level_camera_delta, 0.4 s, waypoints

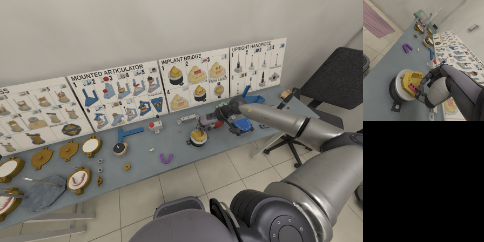R 104 532 329, -9 100 0, -100 -9 4, 0, tips 14 31 90, 16 45 92, 6 37 61, -8 34 54. Base. Head -14 54. Camera 617, 0 81 59, 100 0 0

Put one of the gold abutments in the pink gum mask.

R501507489t501502499i500498499m500500500r500500499 B500500500
